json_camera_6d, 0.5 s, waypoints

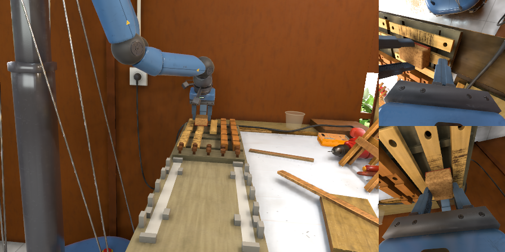R 50 -40 1311, 0 78 63, -100 -6 8, 50. L 58 -43 1396, -7 97 -23, 6 23 97, 0. Base. Camera 349, 4 -97 -24
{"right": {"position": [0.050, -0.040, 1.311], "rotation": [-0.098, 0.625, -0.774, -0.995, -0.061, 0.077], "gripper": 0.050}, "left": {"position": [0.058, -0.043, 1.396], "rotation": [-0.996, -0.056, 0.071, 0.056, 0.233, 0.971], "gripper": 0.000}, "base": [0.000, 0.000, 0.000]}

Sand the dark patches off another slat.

{"right": {"position": [0.045, -0.024, 1.267], "rotation": [-0.099, 0.618, -0.780, -0.995, -0.062, 0.078], "gripper": 0.040}, "left": {"position": [0.058, -0.040, 1.397], "rotation": [-0.996, -0.058, 0.072, 0.056, 0.235, 0.970], "gripper": 0.000}, "base": [0.000, 0.000, 0.000]}
